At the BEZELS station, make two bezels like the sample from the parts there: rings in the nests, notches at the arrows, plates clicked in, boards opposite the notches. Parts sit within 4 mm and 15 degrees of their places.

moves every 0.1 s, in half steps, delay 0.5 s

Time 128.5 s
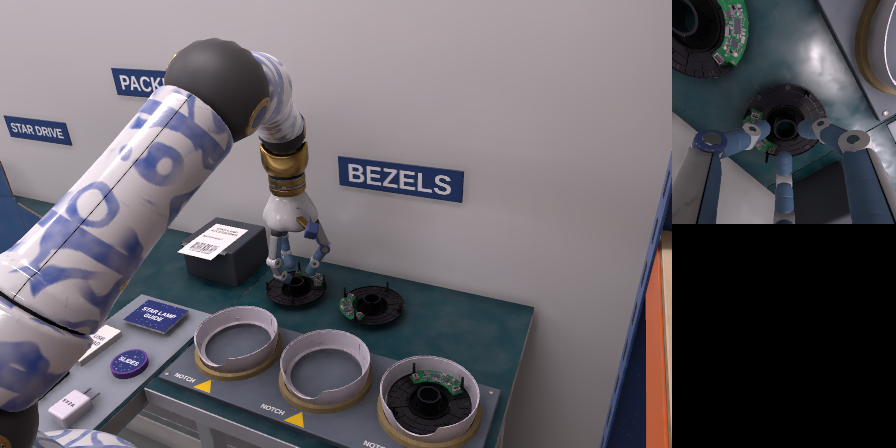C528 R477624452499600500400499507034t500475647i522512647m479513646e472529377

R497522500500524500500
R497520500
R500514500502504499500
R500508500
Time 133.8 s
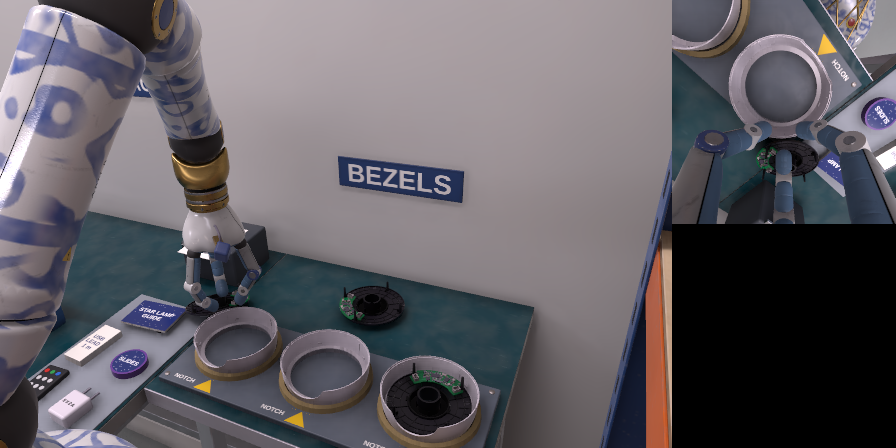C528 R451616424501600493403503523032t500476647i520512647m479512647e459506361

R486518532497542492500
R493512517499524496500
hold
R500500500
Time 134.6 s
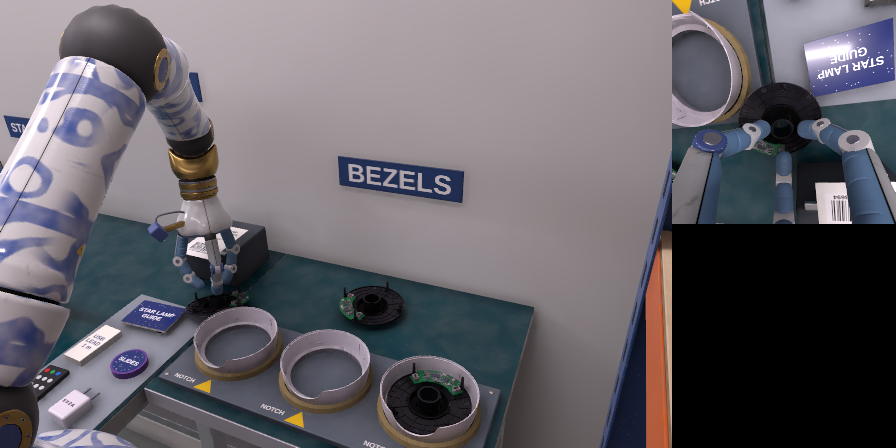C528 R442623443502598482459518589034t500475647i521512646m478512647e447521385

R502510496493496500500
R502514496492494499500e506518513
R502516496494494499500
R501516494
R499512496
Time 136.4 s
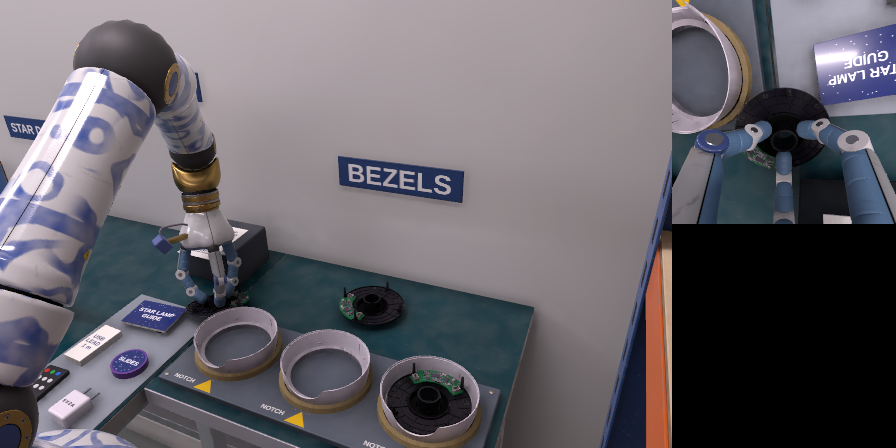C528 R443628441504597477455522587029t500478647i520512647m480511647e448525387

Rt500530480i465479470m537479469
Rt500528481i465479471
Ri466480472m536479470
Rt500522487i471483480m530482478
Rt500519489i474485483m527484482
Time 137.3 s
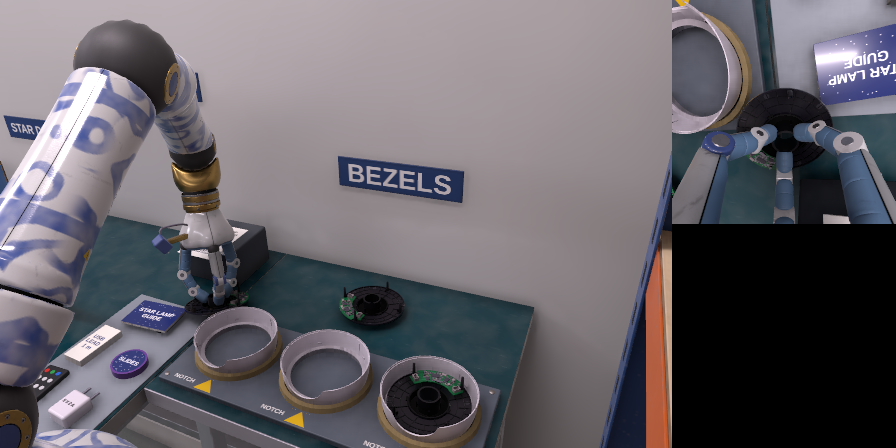C528 R443629441504597477455522587021t500483646i517510646m483510646e448525387

R502478486535500505500t500522488i473484481m529484480
R502482489531500505500
R501490494520500503500t500520489i475485483m528484482
R500496497508500501500
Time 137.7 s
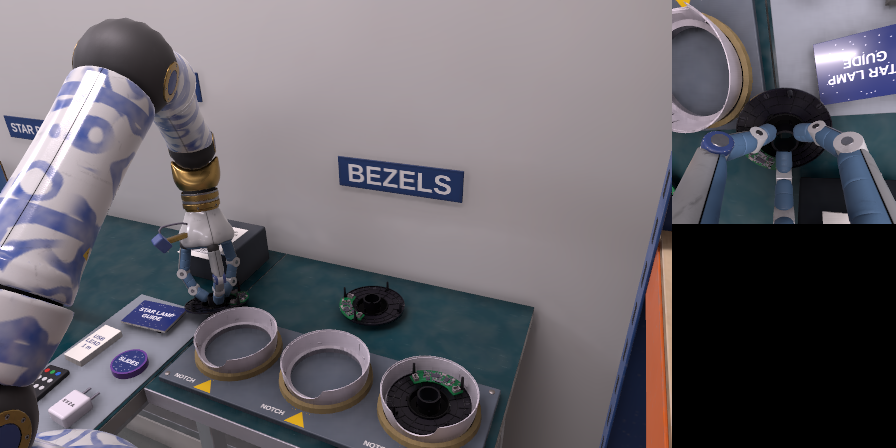C528 R442628441504598479455521587022t500483646i517510646m483510646e448524386

Ri474485483
hold
hold
R500494500
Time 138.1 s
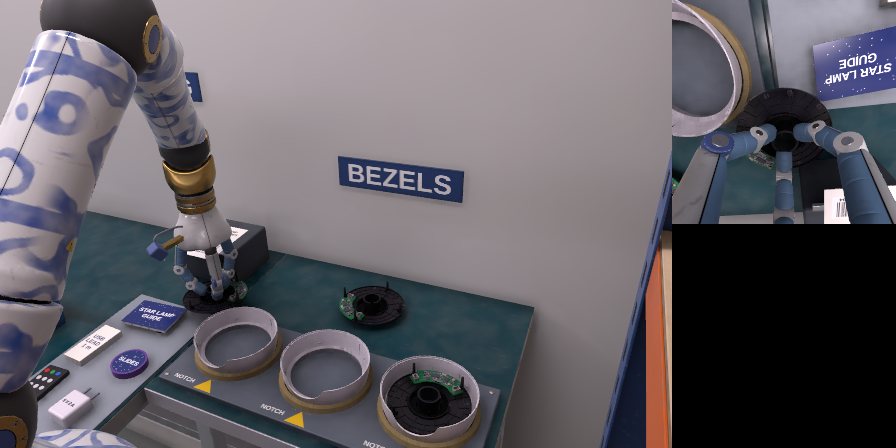C528 R443624440501600499455502589022t500483646i517510646m483510646e450512375

R500486500
R505474494500494500500
R510464483500486500500
R517462466498470501500
R526468450498452501500
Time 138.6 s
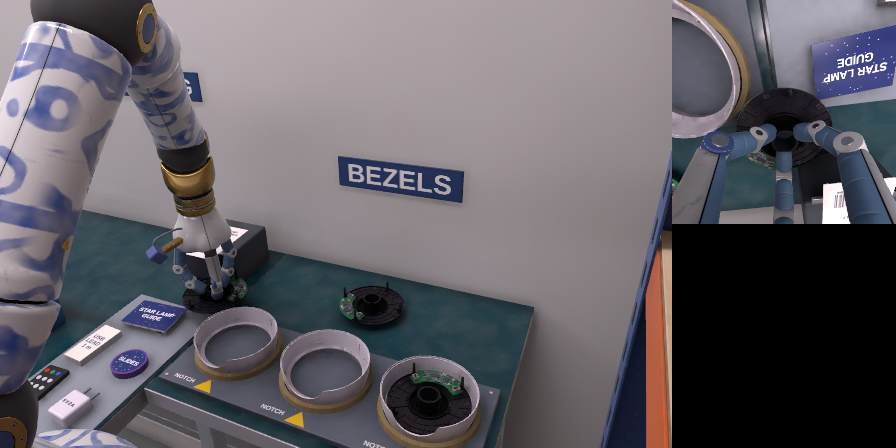C528 R443623440500600505455495589022t500483646i517510646m483510646e450511373

R534478437498440501500t500522488i473484481m529484479
R537488427498434501500t500525486i470482478m532482476
R537500427497434500500t500527483i467481474m535480472
R536510433497438500500t500528482i465480472m536479470
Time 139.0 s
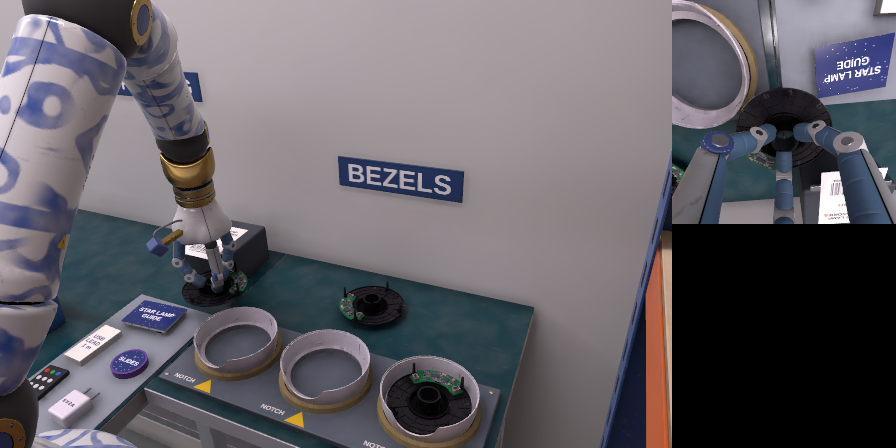C528 R444618438500600505450495587022t500483646i517510646m483510646e450508370

R527514449498452501500
R517514466498468501500
R509510481499482498500
R503504493499494498500t500522487i471483479m531483478
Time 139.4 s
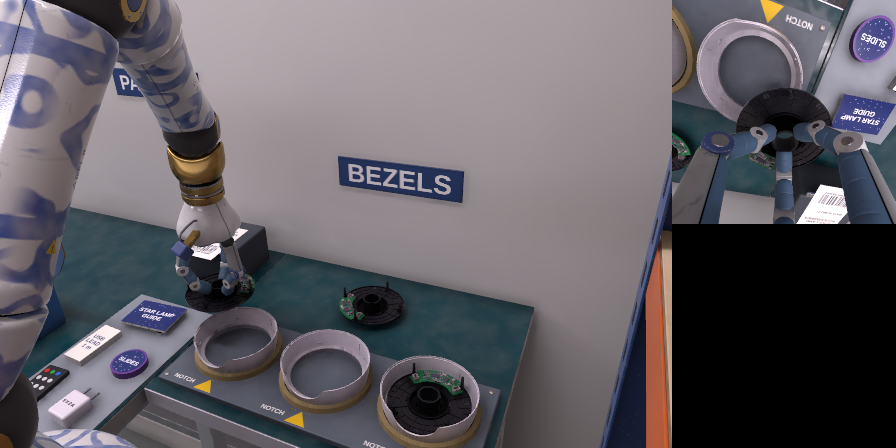C528 R449613427498600504423496564022t500483646i517510646m483510646e454502358

Rt500519490i474485483m527485482
hold
hold
R500504500
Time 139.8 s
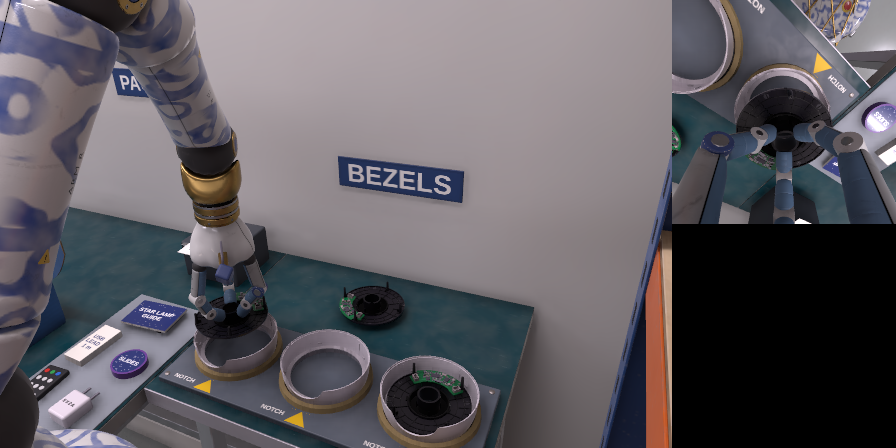C528 R456616413497600502404497526021t500483645i516510646m483510646e458500351

R500510500
R499520498
R499528498
R500532500
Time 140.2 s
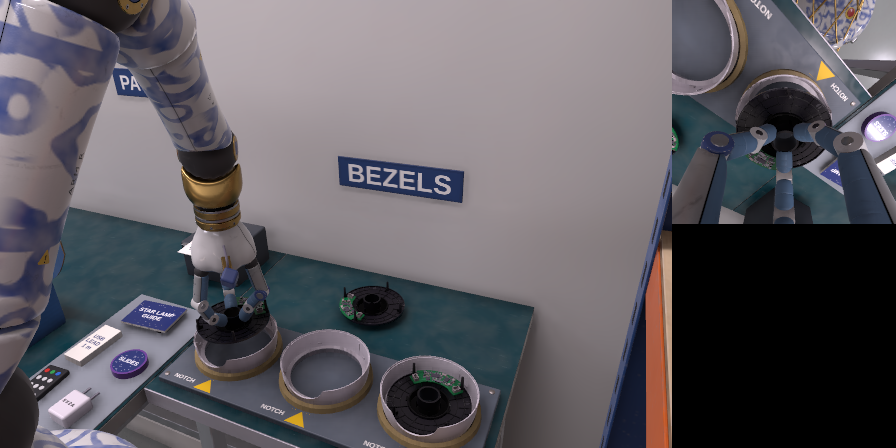C528 R457617412498600502403497524022t500483646i517510646m483510646e458500351

R500532500
R500528500
R500522500
R500520500
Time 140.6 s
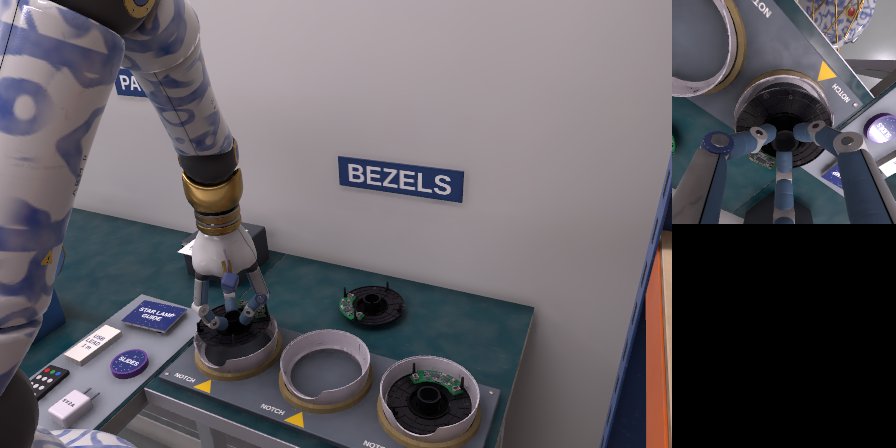C528 R457619412498600502403497524022t500483646i517510646m483510646e459501352

R499518498e510510507
R499520498t500522488i472485481m529484480
R500526497t500525485i470482478m532482477
R499528498t500527483i467480474m534480473
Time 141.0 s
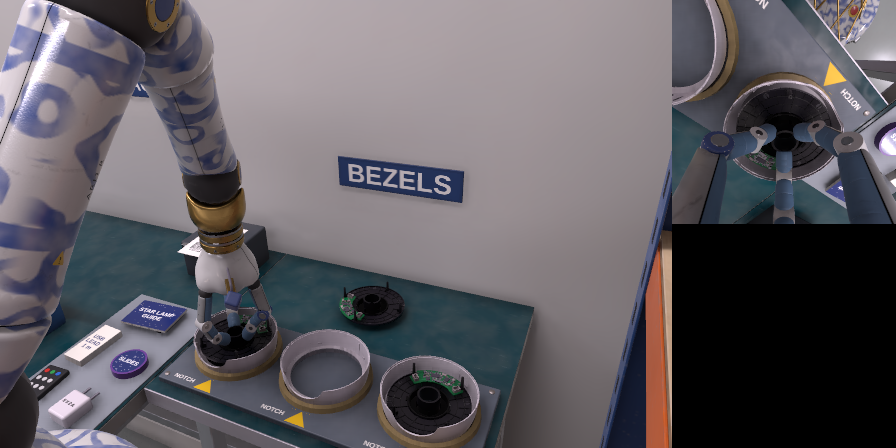C528 R457625412498600501403497524022t500483646i517510646m483510646e461504356

R499530498t500528483i466479472m536479471
hold
Ri466479473m535479472
R497522500
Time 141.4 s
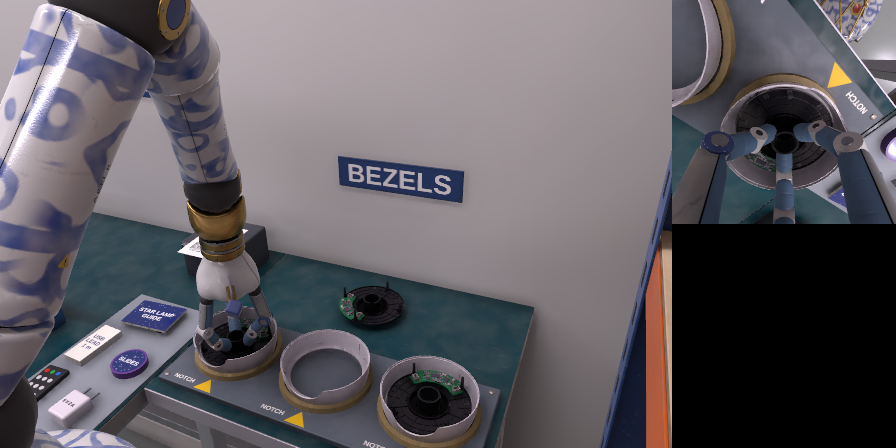C528 R457628412498600502403498524021t500483645i516510646m483510646e462505357

R497512500
R499500498
R499490498
R499488498
R500490500
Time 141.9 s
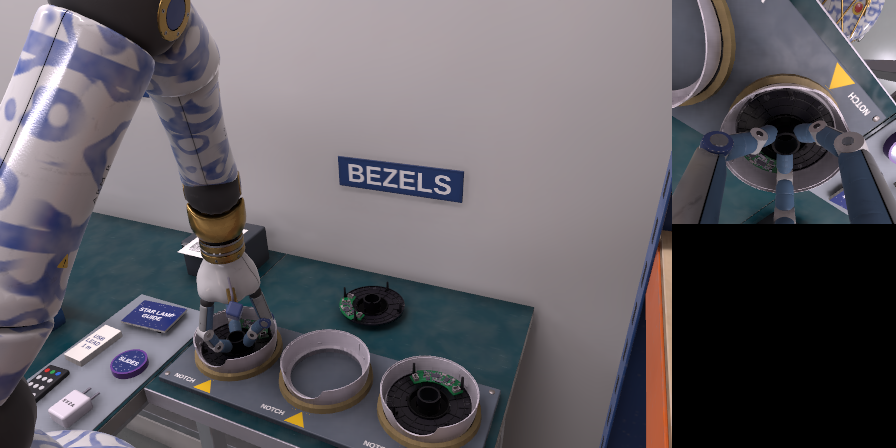C528 R457629412499600503403498524021t500484644i516511645m484510645e462506358

hold
hold
R500500500
R500506500
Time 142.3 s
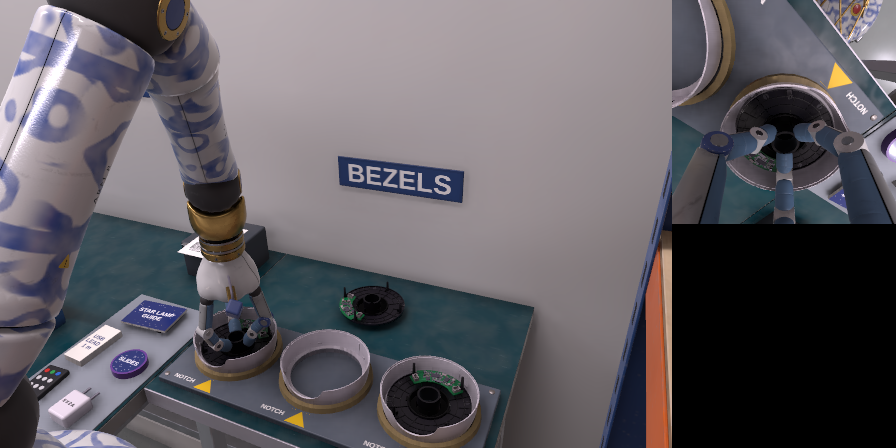C528 R457628412498600502403498524021t500483645i517510645m484510645e462505357

R500512500
hold
hold
hold
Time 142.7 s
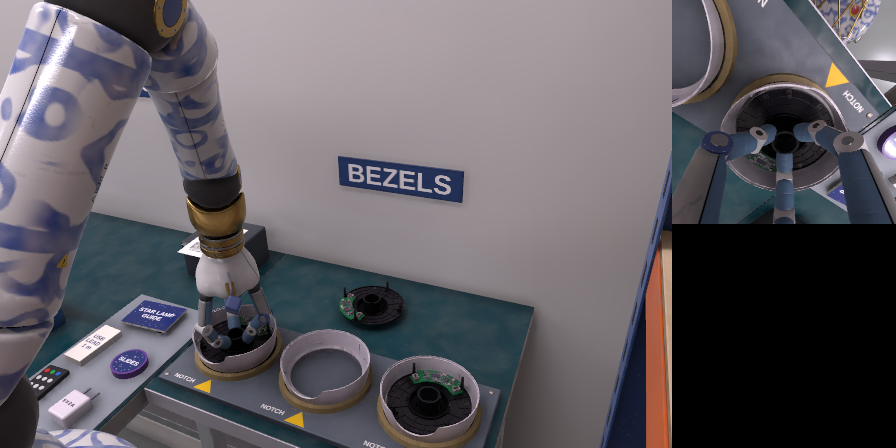C528 R457627412498600502403497524021t500483645i517510645m484510645e462505356

hold
Rt500515492i481489489m520488489
R500502500t500501500i499500500m501500500
Rt500499500i501500500m499500500
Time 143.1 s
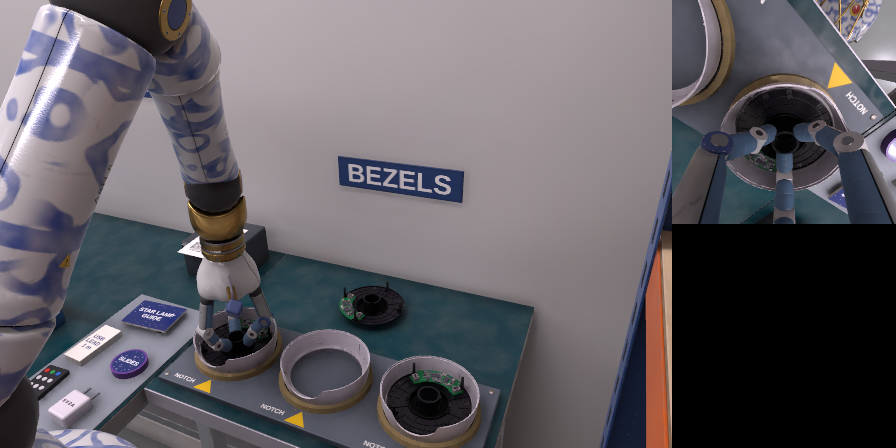C528 R457628412498600502403497524021t500483645i517510645m484510645e462505357

Rt500499500i501500500m499501500
Rt500498499i501500499m499500499
Rt500497500i501501500m499501500
Rt500490501i507504500m493504500
Rt500488501i508504500m491505500
Rt500487502i506503501m490505501
Rt500494501m492504501
R500498500t500496501
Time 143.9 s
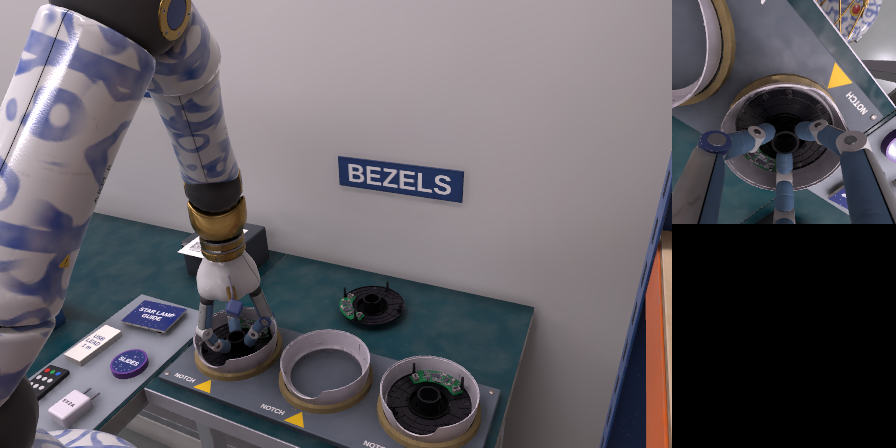C528 R457628412498600502403498524026t500481645i519511646m481511646e462505357

R500496500t500502500i495497499m502498500
R500488503t500510497i487493495m511493496
R500480503t500517494i479488490m521488491
R500480500t500498501i504503501m496502501
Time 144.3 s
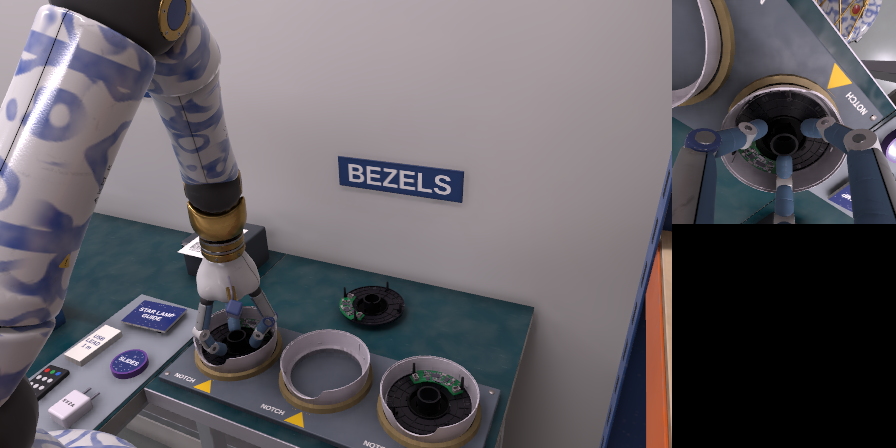C528 R457628412498600502403498524041t500471645i526515646m476514645e462505357

hold
hold
R500500500
Rm498501501
